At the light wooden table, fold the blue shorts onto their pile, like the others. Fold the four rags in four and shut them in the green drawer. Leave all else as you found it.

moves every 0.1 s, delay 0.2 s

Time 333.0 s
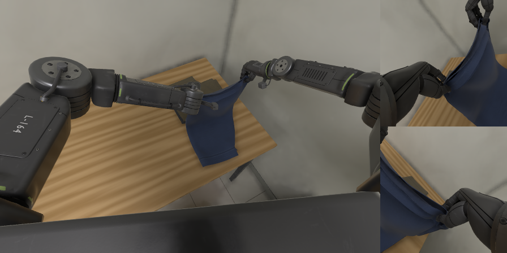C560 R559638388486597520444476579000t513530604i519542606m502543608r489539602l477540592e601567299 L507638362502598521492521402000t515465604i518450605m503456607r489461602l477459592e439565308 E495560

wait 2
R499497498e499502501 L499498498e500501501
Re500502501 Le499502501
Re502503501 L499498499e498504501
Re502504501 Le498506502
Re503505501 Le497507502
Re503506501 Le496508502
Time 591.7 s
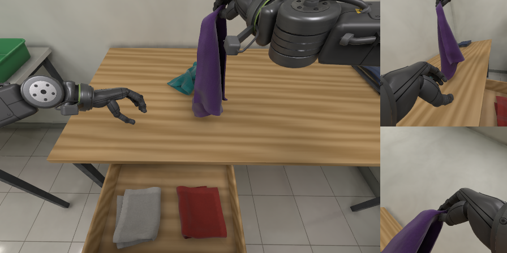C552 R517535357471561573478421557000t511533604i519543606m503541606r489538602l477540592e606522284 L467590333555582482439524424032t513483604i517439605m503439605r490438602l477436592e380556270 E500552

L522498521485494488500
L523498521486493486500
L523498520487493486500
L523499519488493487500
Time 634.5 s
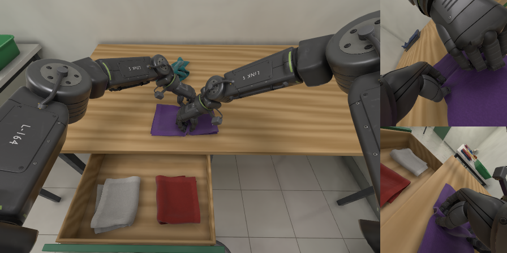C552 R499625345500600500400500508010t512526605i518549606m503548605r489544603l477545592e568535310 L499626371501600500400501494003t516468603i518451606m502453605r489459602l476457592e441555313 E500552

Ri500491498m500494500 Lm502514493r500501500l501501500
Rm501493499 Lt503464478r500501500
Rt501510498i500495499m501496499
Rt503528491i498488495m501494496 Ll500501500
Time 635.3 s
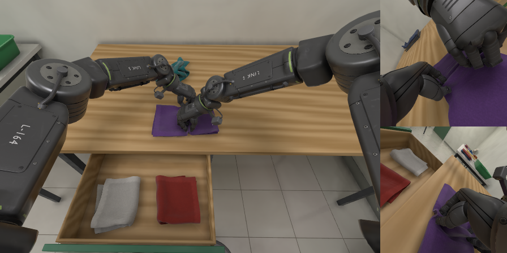C552 R499625345501600500400501508004t512526605i517543606m506543606r489541603l477540592e568535310 L499626371501600500400501494002t516468603i518452606m500455606r489461602l477460592e441555313 E500552

hold
Rt508544473i497475486
Lt503462476
hold
Li497528486
Li497529486
R500498499 L499501498
R500495499 L499497498m502515492
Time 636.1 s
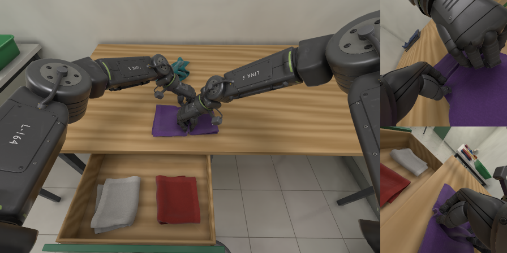C552 R499625345501600500400501508004t511527605i518543606m503544606r489539602l477540592e568535310 L499626371501600500400501494002t517468604i518452607m502455606r489462602l477460592e441555313 E500552

R500491499 L499493498t503461475
R500487499 L499488498
R500483499 L500483498
R500481499 L500480499
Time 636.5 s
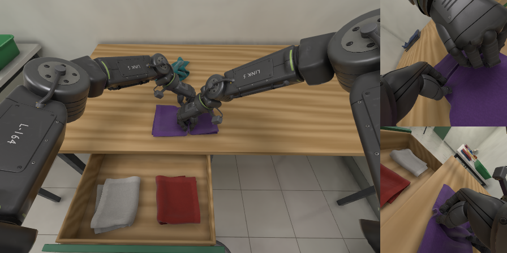C552 R499623344500600500400501508004t512527605i518543606m503544606r490539602l477540592e569533309 L499624371500600500400500494002t517468604i519453607m505455606r489462602l477460592e440553312 E500552

R500481499 L500479499
R500481499 L500480499
R500483499r501496498 L500481499
R500485499 L500484499
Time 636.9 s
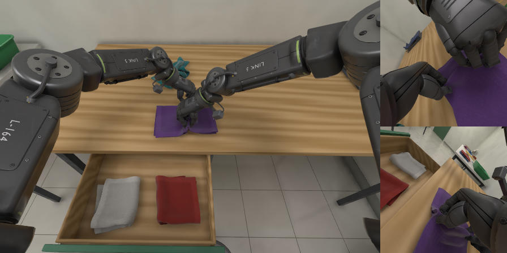C552 R499617344500600500400500508004t512527605i518543606m503544606r490538602l477540592e569529308 L499618371500600500400500494002t517468604i519452607m505456606r489462602l477460592e439549312 E500552

R500489499 L500487498
R500493499
hold
hold
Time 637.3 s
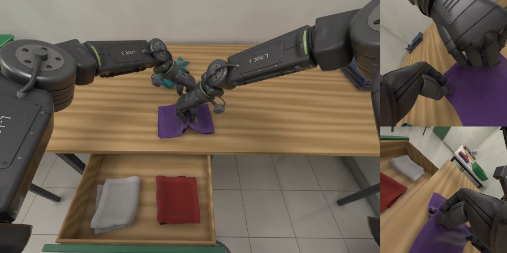C552 R499612344500600500400500508004t512527605i518543606m503544606r490538602l477540592e570526307 L499613371500600500400500494002t517468604i519452607m505456606r489462602l477460592e438546312 E500552

hold
R501494498 L500494498
R501488497 L500488497
R501482496 L501481496
R501478496 L502478495
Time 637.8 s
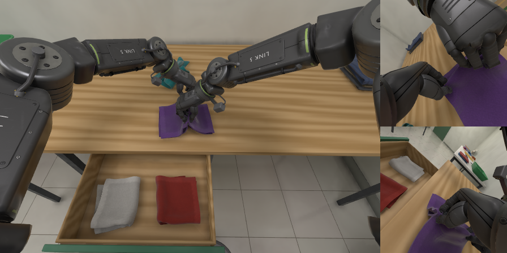C552 R499611344500600500400500508004t512527605i518543606m503544606r490538602l477540592e570525306 L499612371500600500400500494002t517468604i519452607m505456606r489462602l477460592e438545312 E500552

R502475496 L502474496
R502473495 L502473495
R502473495 L502471495
R501473495 L502472495
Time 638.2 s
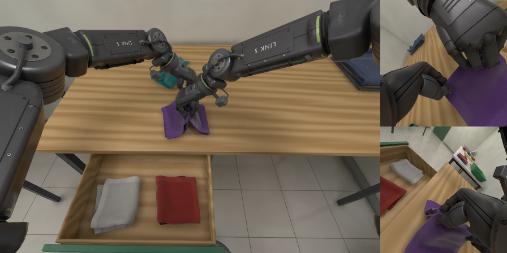C552 R499604343500600500400500508004t512527605i518543606m503544606r490538602l477540592e571519303 L499604370500600500400500494002t517468604i519452607m505456606r489462602l477460592e436539311 E500552

R501473495 L502473495
R501475495 L502475495
R502478496 L501478495
R501483497 L501481496
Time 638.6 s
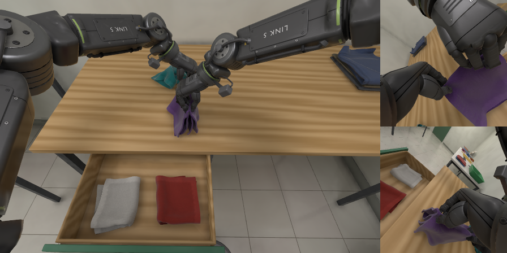C552 R500594342500600500400500508004t512527605i518543606m503544606r490538602l477540592e573513300 L500594369500600500400500494002t517468604i519452607m505456606r489462602l477460592e435534310 E500552

R501489498
L500494498
hold
L500499499
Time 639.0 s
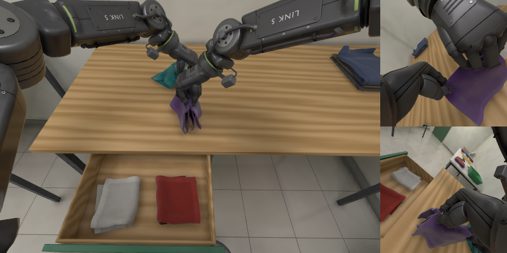C552 R500589341500600500400500508004t512527605i518543606m503544606r490538602l477540592e573511299 L500589368500600500400500494002t517468604i519452607m505456606r489462602l477460592e435531309 E500552

hold
hold
B496500500
B485500500
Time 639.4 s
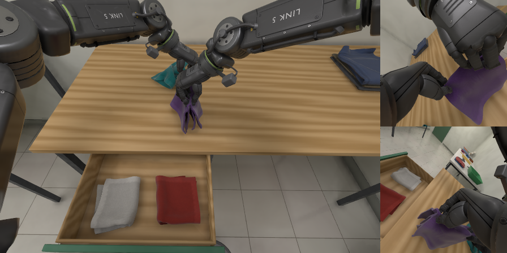C552 R500589341500600500400500508004t512527605i518543606m503544606r490538602l477540592e573511298 L500589368500600500400500494002t517468604i519452607m505456606r489462602l477460592e435531309 E500552

B469500500
B459500500
B459501500
B471501500
